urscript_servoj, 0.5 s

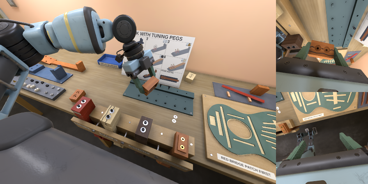R joints 40 114 23 126 132 -102 43, 291 -365 302, 0 0 -100, 0 -100 0, 110. L joints 128 40 -92 103 116 -71 -53, 482 90 160, -8 -45 -89, 92 -38 11, 70. Torso joints 403. Base. Head 20 48. Camera 189 27 446, 63 23 -74, 34 -94 0
servoj([0.6939, 1.9983, 0.4025, 2.1958, 2.2981, -1.7816, 0.7458]) # right
rq_move(0) # right
servoj([2.2317, 0.6999, -1.6095, 1.7955, 2.0324, -1.2435, -0.9305]) # left
rq_move(93) # left
set_torso([0.403])
set_base([0.000, 0.000, 0.0000])
set_head([0.3496, 0.8395])

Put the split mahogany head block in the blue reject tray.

servoj([0.6931, 1.9981, 0.4016, 2.1969, 2.2966, -1.7806, 0.7463]) # right
servoj([2.3050, 0.8019, -1.6641, 1.7614, 1.8954, -1.5134, -1.2823]) # left
rq_move(116) # left
set_torso([0.404])
set_base([0.000, 0.000, -0.0001])
set_head([0.3486, 0.8389])
